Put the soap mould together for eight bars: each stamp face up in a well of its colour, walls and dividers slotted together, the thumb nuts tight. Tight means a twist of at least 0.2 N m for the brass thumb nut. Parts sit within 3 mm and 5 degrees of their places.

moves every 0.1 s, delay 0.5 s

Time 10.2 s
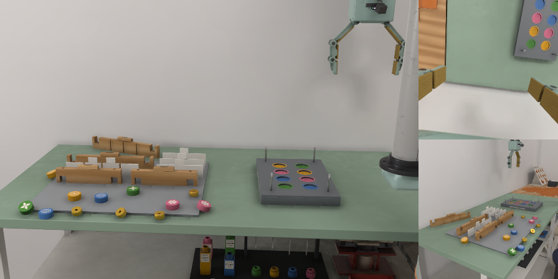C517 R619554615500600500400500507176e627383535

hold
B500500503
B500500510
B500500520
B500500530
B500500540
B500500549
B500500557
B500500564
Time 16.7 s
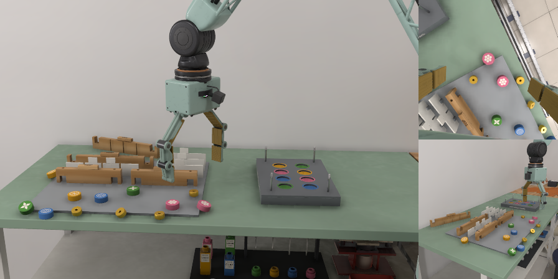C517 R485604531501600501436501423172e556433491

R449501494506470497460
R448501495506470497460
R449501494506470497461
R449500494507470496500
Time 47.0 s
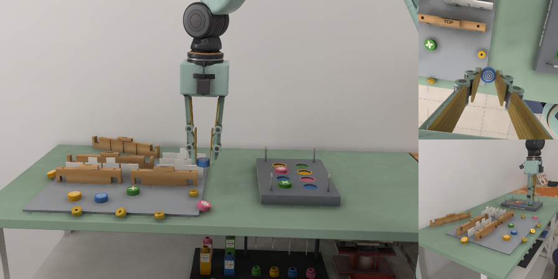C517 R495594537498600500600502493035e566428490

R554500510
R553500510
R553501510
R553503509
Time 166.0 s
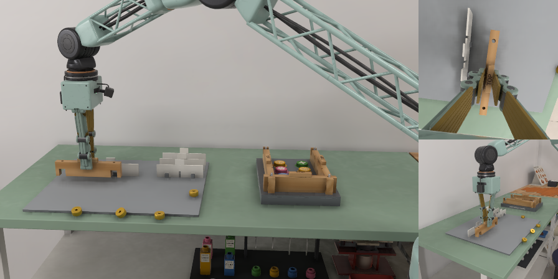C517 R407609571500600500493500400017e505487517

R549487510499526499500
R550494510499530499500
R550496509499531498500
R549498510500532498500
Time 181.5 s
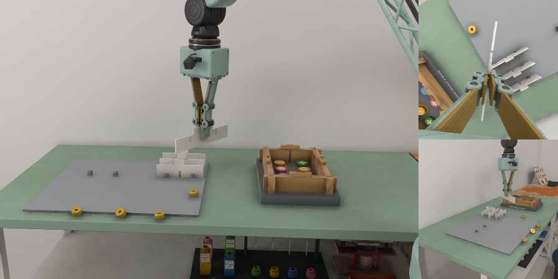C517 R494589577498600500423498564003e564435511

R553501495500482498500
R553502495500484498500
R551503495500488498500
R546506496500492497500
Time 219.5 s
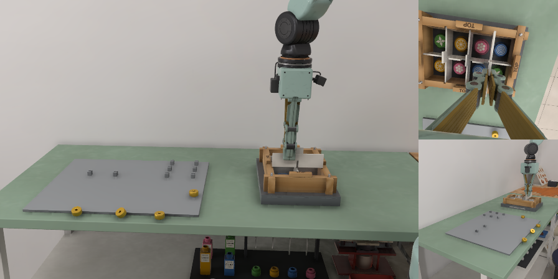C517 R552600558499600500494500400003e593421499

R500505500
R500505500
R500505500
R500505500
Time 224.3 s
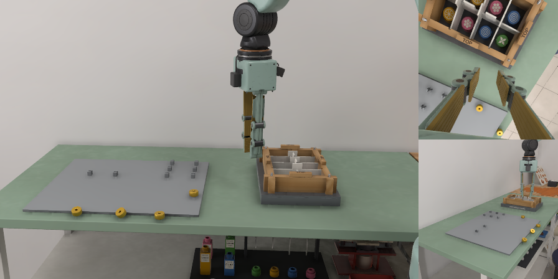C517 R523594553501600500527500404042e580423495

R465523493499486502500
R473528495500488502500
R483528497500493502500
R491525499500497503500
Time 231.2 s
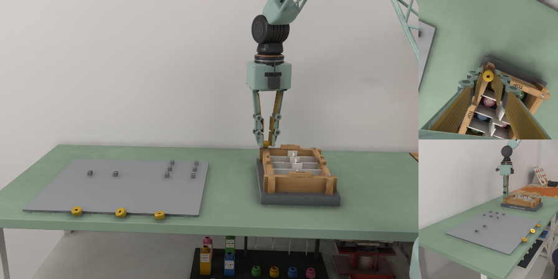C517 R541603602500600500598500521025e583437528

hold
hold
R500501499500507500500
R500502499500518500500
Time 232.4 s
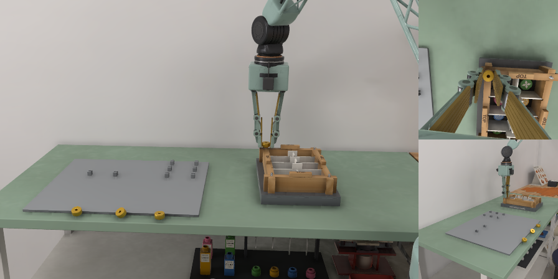C517 R541604602500600500598500481024e582437528

R500503499500527500500
R500503499499527501500
R500503499499527501500
R500503499500527500500
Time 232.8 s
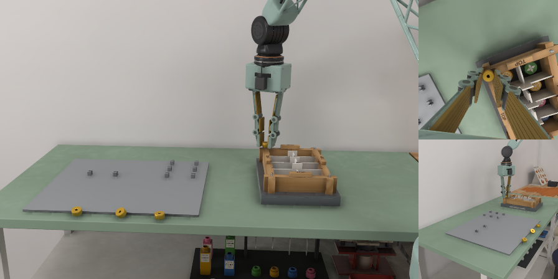C517 R541604602500600500582500443024e582437528

R500503499500527499500
R500503499500520500500
R501503499499509501500
hold
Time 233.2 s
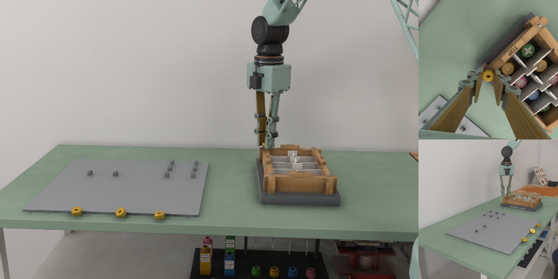C517 R541604602500600500552500415024e582437528

hold
R500503498500516499500
R500503498499534500500
R500503498499540500500
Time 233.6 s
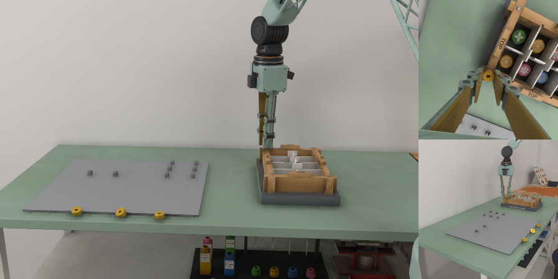C517 R541604602500600501521501402024e582437528

R501503498499540500500
R501503498499540500500
R501503498499540500500
R500503498499540500500
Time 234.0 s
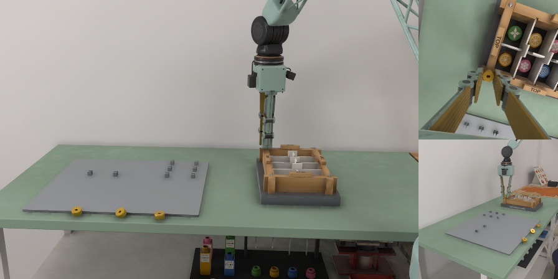C517 R541604602500600501503501400024e582437528

R500503497499540500500
R500503497499540500500
R500503497499540500500
R500503497499540501500
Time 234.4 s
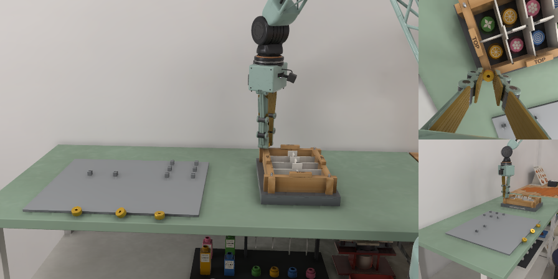C517 R541604602500600501445500417024e582437528

R500503497499540501500
R500503497499540500500
R499503497499540500500
R499503497499540501500
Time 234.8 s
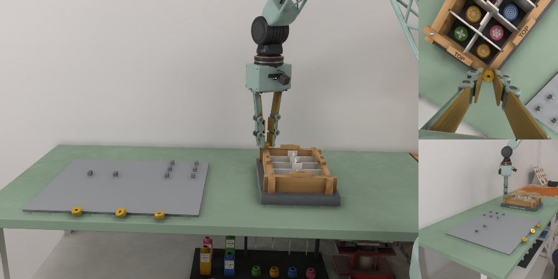C517 R541604603500600501407501464024e582437528

R499503497499540501500
R499503497499539501500
R499503497499539501500
R498503497499540501500
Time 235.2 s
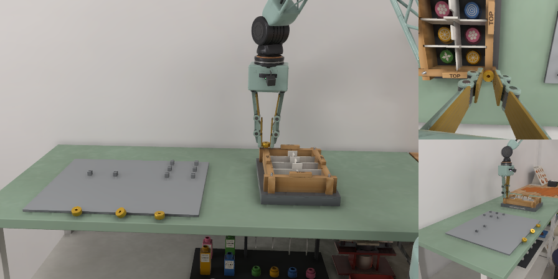C517 R541604603501600501403500525024e582437528

R498503498499540501500
R498503498499540501500
R498503498499540501500
R498503498499540501500
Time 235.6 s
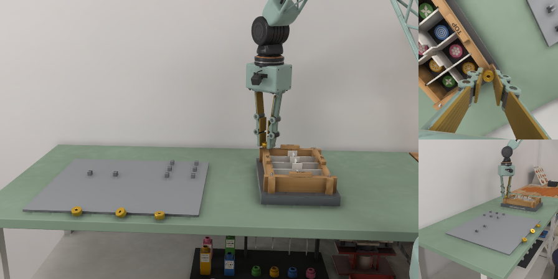C517 R542604602500600501435499576024e582437528

R498503498500540501500
R498503498500540501500
R498503499499540501500
R498503499499537501510
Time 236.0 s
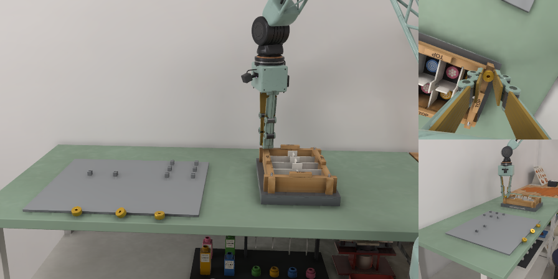C517 R542604602500600501490499600024e582437528

R498503499499523501500
hold
hold
hold
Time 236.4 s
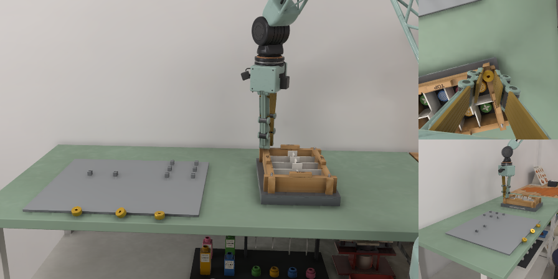C517 R542604602500600501550499587024e582437528

R500500500500500500500
hold
hold
R500500500500483500500
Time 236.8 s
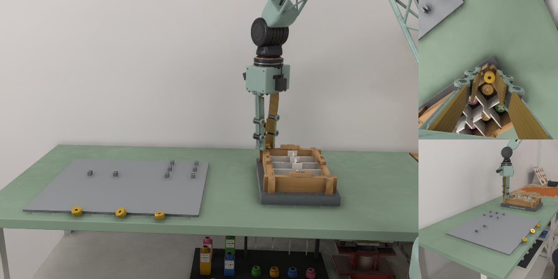C517 R541605602500600500572500569035e582437529

R500500500500466500500
R500500500500460500500
R500499500500460500500
R500499500500460500500
R500500500500460500500
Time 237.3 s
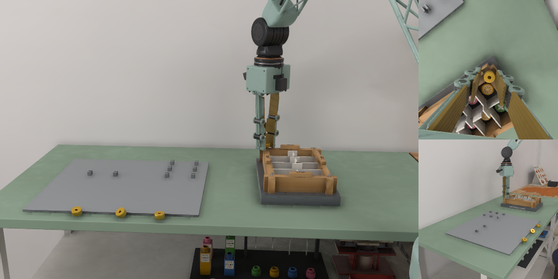C517 R541605602500600500572500569035e582437529

R500500501500461500500
R500500500500461500500
R500500500500461500500
R500500500500461500500
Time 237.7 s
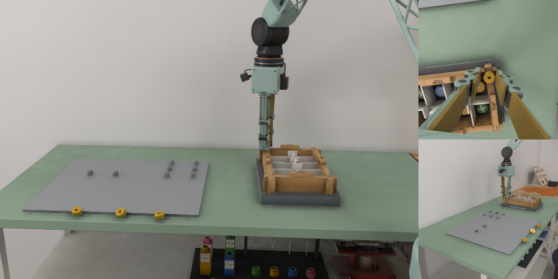C517 R541605602500600500524500597035e582437529

R500500500500460500500
R500499500500460500500
R500499500500461500500
R500500500500461500500
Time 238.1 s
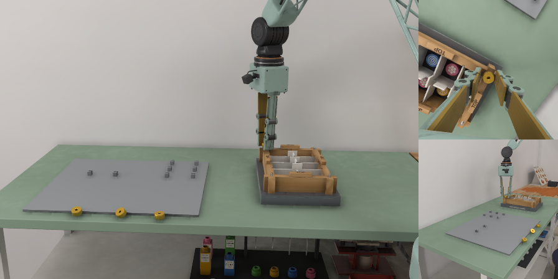C517 R541605602500600500464500593035e582437528

R500500500500461500500
R500500500500461500500
R501499500500461500500
R500500501500461500500
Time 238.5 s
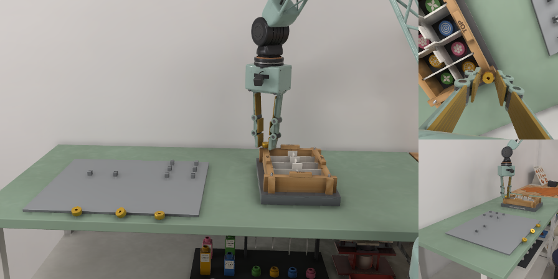C517 R541604602500600500417500555035e582437528

R500500500500460500500
R500500500500460500500
R500499500500461500500
R500500500500461500500
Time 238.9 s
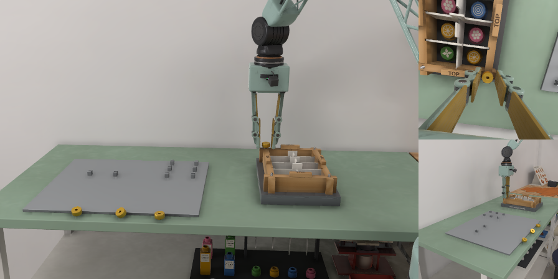C517 R541604602500600500400500498035e582437528

R500500500500461500500
R500500500500461500500
R500500500500460500500
R500500500500460500500
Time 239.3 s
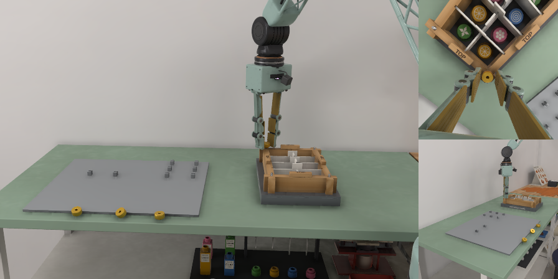C517 R541604602500600500419500441035e582437528

R500499500500461500500
R500499500500461500500
R500500500500461500500
R500500501500461500500
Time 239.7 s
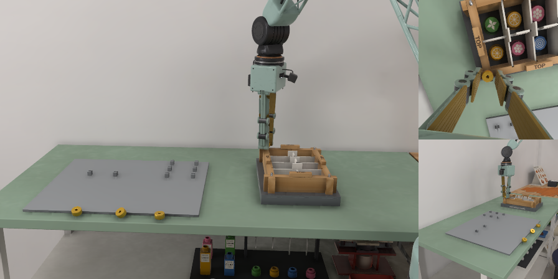C517 R541604602500600500467500406035e583437528

R500500500500460500500
R500499500500460500500
R500500500500461500500
R500500500500461500500
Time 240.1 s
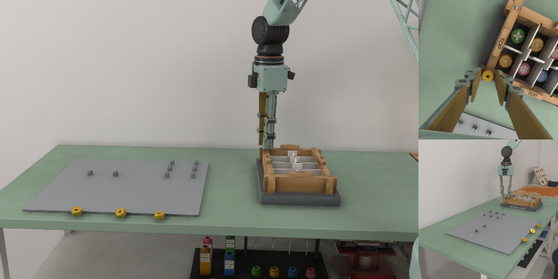C517 R541604602500600500527500404035e583437528

R500500500500461500500
R500499500500461500500
R500499500500461500500
R500500500500465501500
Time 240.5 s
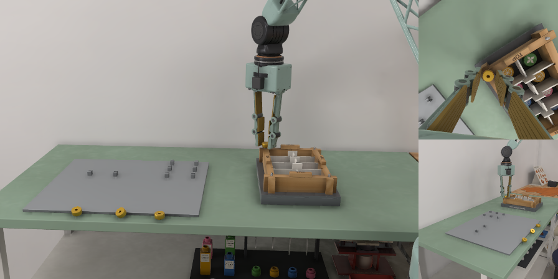C517 R541604602500600500578500437035e582437528

R500500500500481501500
R500500500500495500500
R500500500
R500500500500500500465
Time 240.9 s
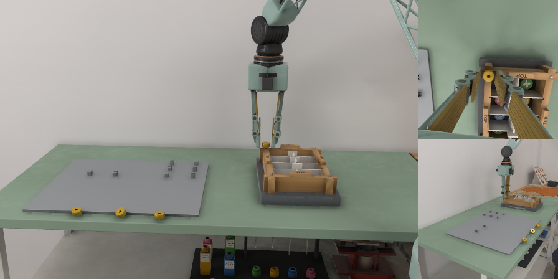C517 R541604602500600500600500493035e582437528

hold
R500500500
hold
hold
